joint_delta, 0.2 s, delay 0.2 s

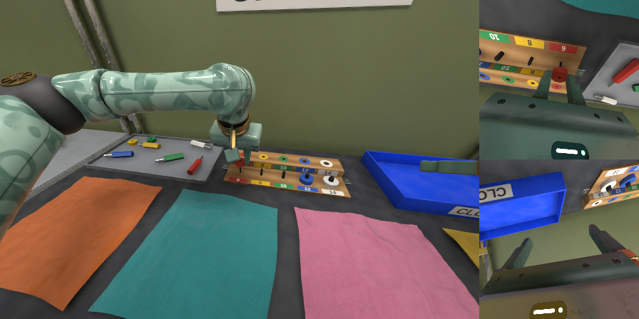R joints 136 73 -94 119 -116 59 -162, 645 -274 130, 74 34 -58, -37 93 8, 110. L joints 135 37 -96 105 120 -102 105, 629 153 57, 34 2 -94, -8 100 0, 29. Torso joints 77. Base. Head 20 36. Camera 286 30 317, 76 28 -58, 34 -94 0

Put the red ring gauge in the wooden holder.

L492500499500490505499471 B500500500
